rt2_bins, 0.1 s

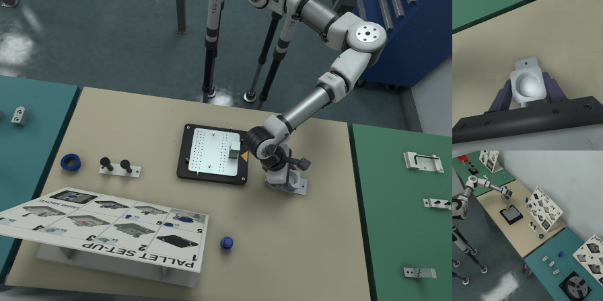R 775 148 49, 8 62 -78, 99 -13 0, 56. Base. Camera 1048 -114 777, -42 7 -90, -8 99 11

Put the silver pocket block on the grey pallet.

0 128 126 138 128 128 126 149 128 128 128
